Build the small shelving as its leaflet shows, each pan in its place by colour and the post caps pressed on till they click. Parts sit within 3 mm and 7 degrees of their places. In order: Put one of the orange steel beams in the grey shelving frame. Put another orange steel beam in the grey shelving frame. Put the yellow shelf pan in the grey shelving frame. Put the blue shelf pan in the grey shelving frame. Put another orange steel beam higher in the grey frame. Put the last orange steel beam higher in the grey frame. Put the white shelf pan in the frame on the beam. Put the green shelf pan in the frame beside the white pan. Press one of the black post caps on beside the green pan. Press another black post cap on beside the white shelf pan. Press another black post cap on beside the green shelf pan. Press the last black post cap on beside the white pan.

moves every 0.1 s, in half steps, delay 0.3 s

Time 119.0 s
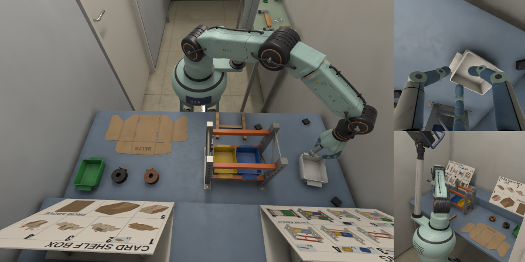C559 R630685334500600500480500402040t500472646i524514646m476514647e565594383

R500516500
R498528501
R498522501
hold
hold
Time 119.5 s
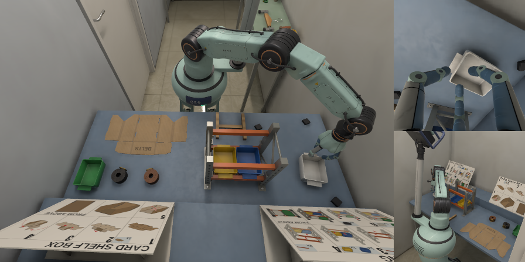C559 R630688335500600500480500402040t500472646i524514646m476514647e565595383

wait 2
R500508497t500505500i497498500m505497500
R500518497
R499528498t500505500i496498500m505497500
R500532500t500505500i496498500m505497499
R500526500t500505500i496498500m505497500
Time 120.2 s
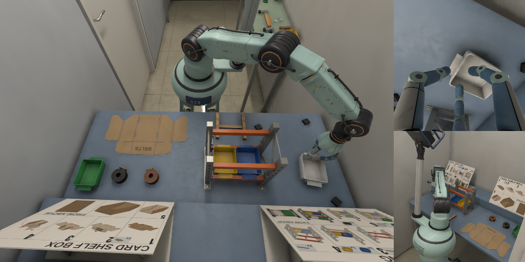C559 R630690334500600500480500402036t500474647i523514646m478513647e565597383

R500516500t500505500i496498500m504497500
R498510501t500505500i496498500m504497500
Rt500505500i496498500m505497500
Rt500505500i496498500m505497500
Rt500505500i496497500m505497500
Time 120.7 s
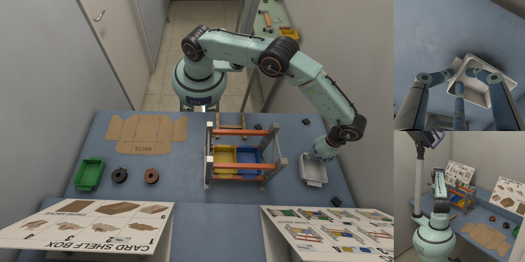C559 R630697334500600500480500402021t500482646i518511646m485509647e566600382

Rt500505500i496497500m505497500
Rt500505500i496497500m505497500
Rt500499500i496498500m501500499
Ri496498500
Rt500499499i495497500
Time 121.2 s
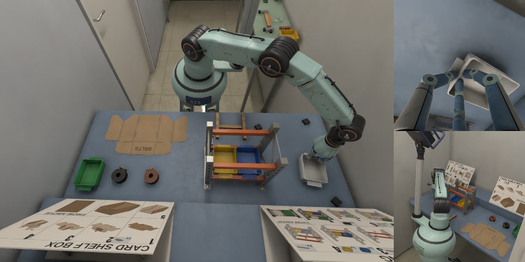C559 R630697334500600500480500402008t500489647i512507647m491506648e566600382

Ri495497500
Ri495497499
Rt500509496i490493493m510493494
Rt500518490i480488483m521487485
R500494500t500524485i473484475m527484477
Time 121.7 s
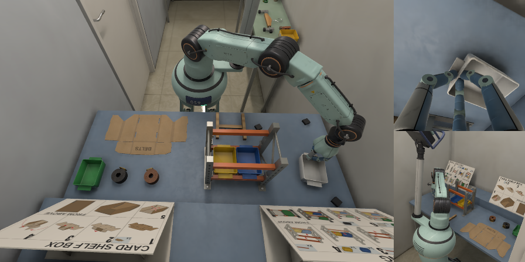C559 R630697334500600500480500402005t500487647i507505648m491506646e566600382

R500484500i474484477
R502470499i474484477
R502458499
R500454500
R498460501
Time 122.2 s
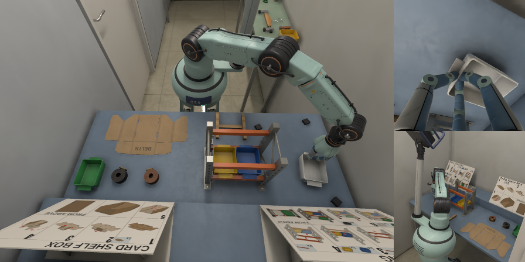C559 R630695334500600500480500402000t500490645i505503645m494504645e566598382

R502472499
R502484499
hold
hold
hold
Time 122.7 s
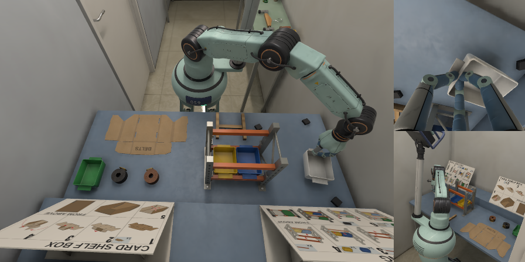C559 R630685334500600500480500402000t500491645i505504645m494504645e564593383

R487480500
R473454501
R458422503500498500500
R446402503
R438388503498498501500
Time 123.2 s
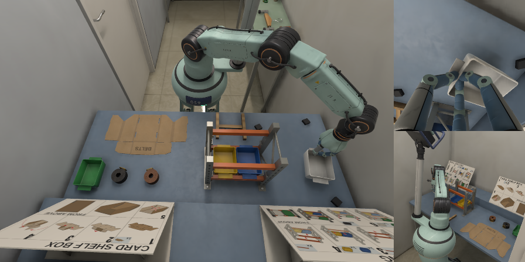C559 R628682334500600500480500402000t500491645i505504645m494504645e562588384

R434382504498496501500
R434384504500496503500
R434384504
R431384504501498502500
R424388505500496503500
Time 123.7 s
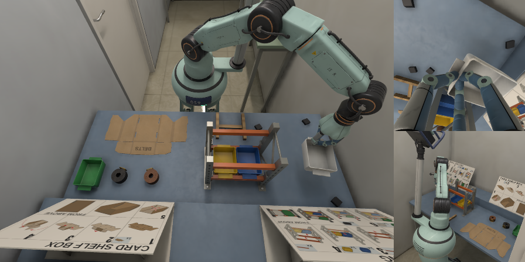C559 R612654335501600499483499401000t500491645i505504645m494504645e547564390

R409406504500496503500
R391428506500496503500
R376458505498494501500
R367482507498494501500
R365496508500494503500
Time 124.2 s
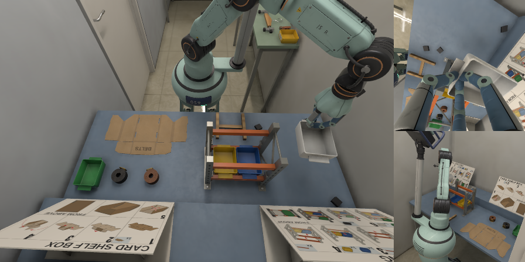C559 R591626337500600498486498401000t500491645i505503645m494504645e528548399

R365504508500494503500
R368518509500494503500
R371536509500494503500
R381552506497496503500
R401560505497496503500
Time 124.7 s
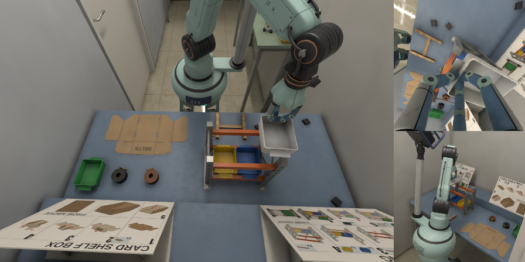C559 R555623339500600497492497400000t500491645i505504645m494504645e508538412

R438556503
R473546501
R493528501
hold
R500500500
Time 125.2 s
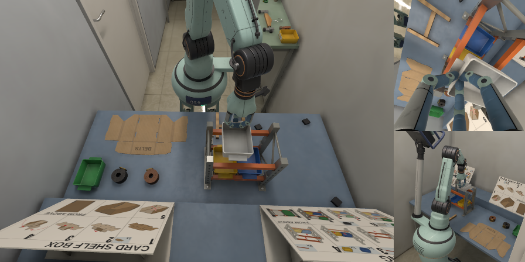C559 R530637340500600495495495400000t500491645i505504645m494504645e503536415

hold
hold
R493504501
R484508503
R484512500
R490518500498498501500
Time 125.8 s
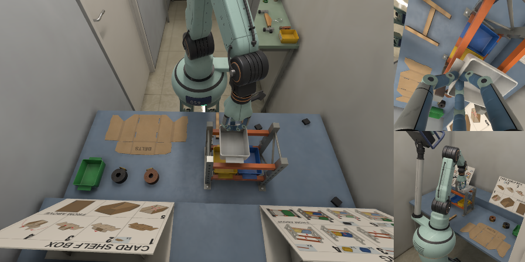C559 R530640340499600495495495400000t500491645i505504645m494504645e504536415

R496524501
R498526501
R498526501
R500522500
R500516500
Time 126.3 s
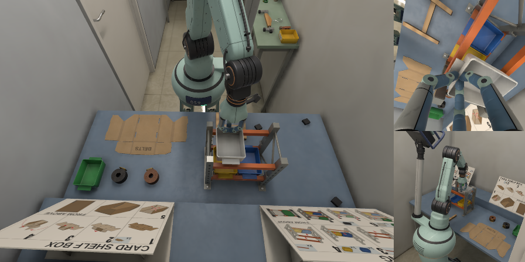C559 R527644340499600495496495400000t500491645i505504645m494504645e504537413

R500510500
hold
R500504500
hold
hold
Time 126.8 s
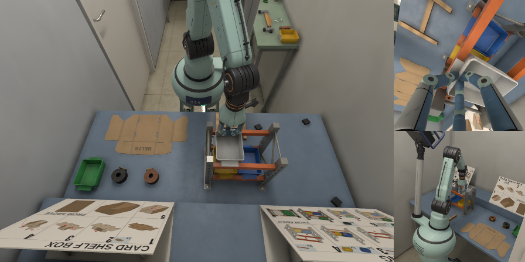C559 R527649341499600495496495400000t500491645i505504646m494504645e504538411

hold
R500502500t500511494i486491490m514492491
Rt500501500i499500500m501500500
R500500500t500498500i502501500m498501500
R500500500t500496500i503502500m497502500
R500500500t500489500i511505500m491504500
R500498500t500484500i513506500m488506501
Rt500483500i512505500
R500498500t500489501m493503501
Rt500501501
Rt500505501
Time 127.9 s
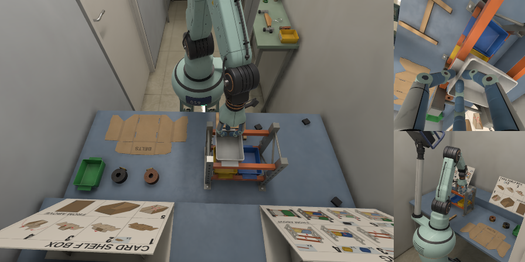C559 R527648341499600495496495400024t500477646i516510646m484510646e504538412

hold
R500496500
R500488500t500501500
R500476500
R500462500
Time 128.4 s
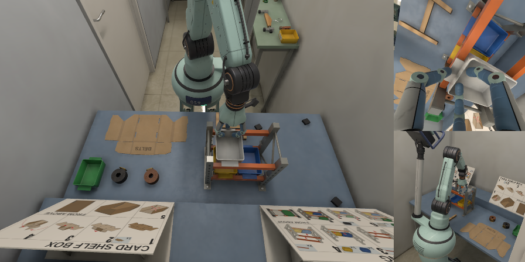C559 R527648341499600495496495400032t500475647i521512646m479512646e504537412

R486450499
R462440497
R429446495502502499500
R397466496
R377490494
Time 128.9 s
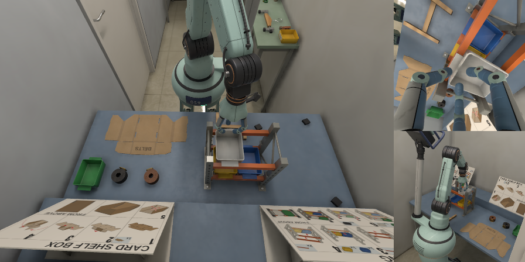C559 R525638340499600494496494400032t500476647i521512646m479512646e502536418

R368508493501500502500
R371524493
R371538493503500503500
R378546496
R378552496501502502500
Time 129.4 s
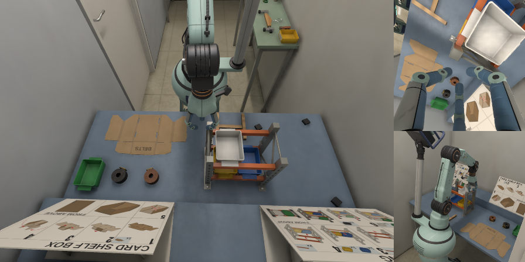C559 R495633339500600495495495400032t500476647i521512646m479512646e498535419

R378556496
R378556496
R378556496503500503500
R378556496
R380556494
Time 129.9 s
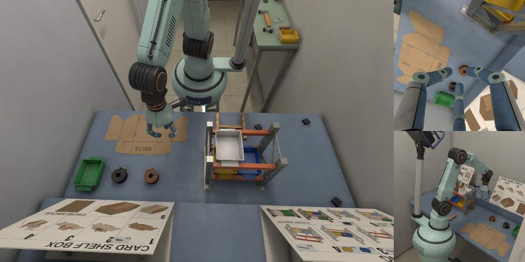C559 R462646338501600497495497400032t500476647i521512646m479512646e489540406

R380556494
R380556494
R380556494501502502500
R381556496
R381556496
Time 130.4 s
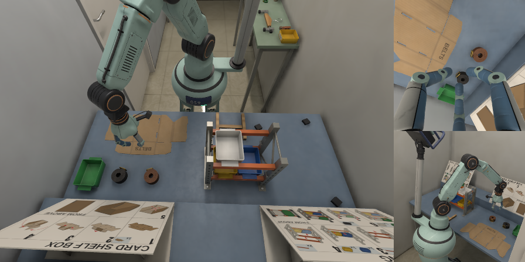C559 R429661336501600498495498400032t500476647i521512646m479512646e471552393

R378558496
R380558494501500502500
R383556495
R387554494
R414550495500500503500
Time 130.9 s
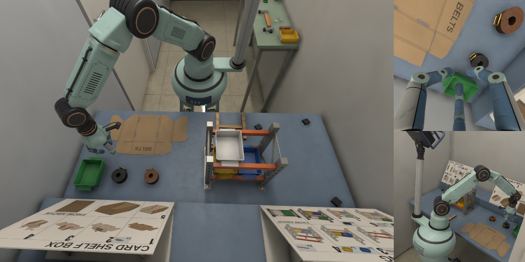C559 R396675335501600499494499400032t500476647i521512646m479512646e449572385

R450546499
R479534499
hold
R499504498
hold
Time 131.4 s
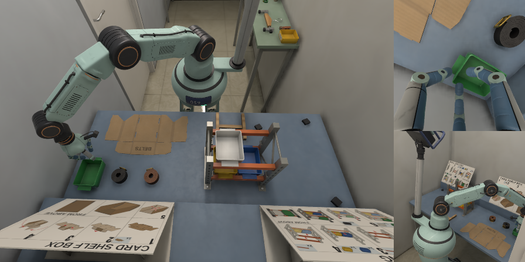C559 R374688334501600500494500400032t500476647i521512646m479512646e436592383

hold
hold
R502508490
R505516483
R503512487
hold
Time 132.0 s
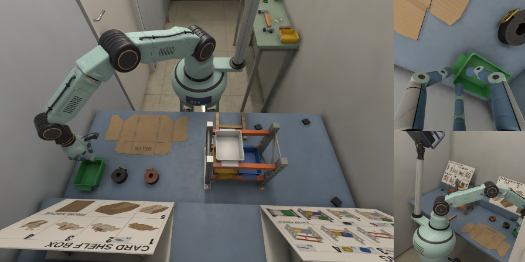C559 R373689333500600500494500400032t500476647i521512646m479512646e436593382

R500500500
hold
hold
R500508500t500505500i497498500m504498500
R501516502
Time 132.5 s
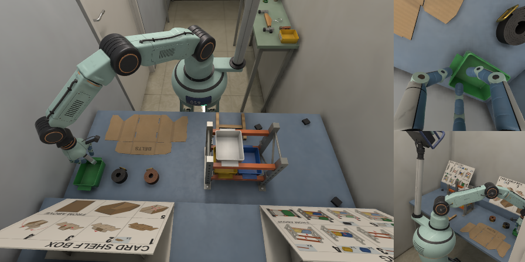C559 R374691331500600500494500400032t500476647i521512646m479512646e436594382

R501522502t500505500i497498500m504498500
R500520500t500505500i496498500m504498500
R500518500t500505500m504498500
R500516500t500505500i496498500m504498500
Rt500505500i496498500m504497500
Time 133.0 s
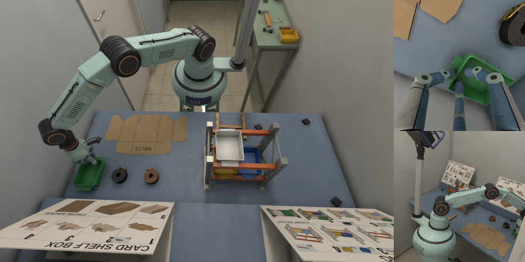C559 R374695331500600500494500400022t500482647i517510646m484509647e435596381

Rt500505500m504497500
R500500500t500505500i496498500m505497500
Rt500505500i496498500m505498500
Rt500500499i496498500m500500499
Rt500499499i496497500
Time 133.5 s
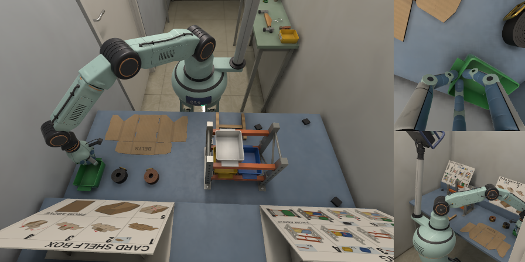C559 R374697331500600500494500400009t500489647i512507646m489506647e435598381

Ri495497500
Ri495497500
Ri495496500
Rt500509495i489493492m510494494
Rt500518490i480487483m521488486
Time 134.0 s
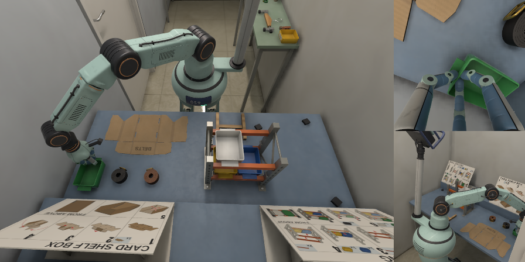C559 R374697331500600500494500400006t500488647i508505648m489506646e435598381

Rt500525485i474484475m527485479
Rt500523486i475484477m524486480
Ri474484476
hold
hold
R500494500
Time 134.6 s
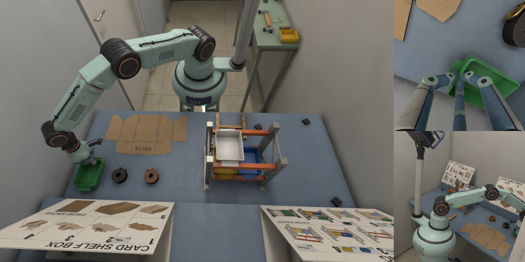C559 R374697331500600500494500400000t500491645i504504646m494505644e435598381

R500484500
R500470500
R500458500
R500454500
R500460500
R499472498
R500486500
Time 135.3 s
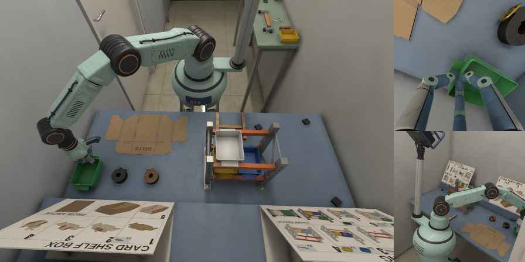C559 R374690331500600500494500400000t500491645i504504646m494505644e436593382

R500492500
hold
hold
hold
R518486501
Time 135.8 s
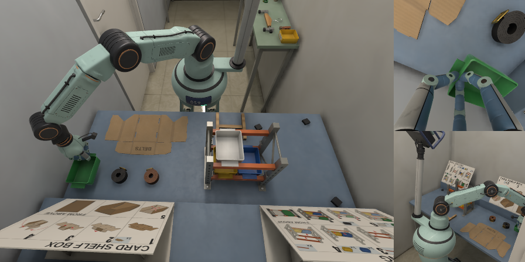C559 R374685331500600500494500400000t500491645i504504646m494505644e437591382

R540468501
R568450502
R591440504
R606436504
R615436505
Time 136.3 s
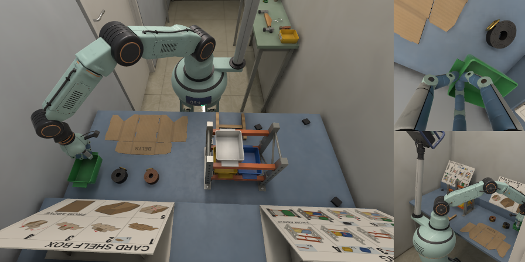C559 R382678332500600500494500400000t500491645i504504646m494505644e443581383

R616440504499500498500
R617440505
R619438504
R616438504
R619440504
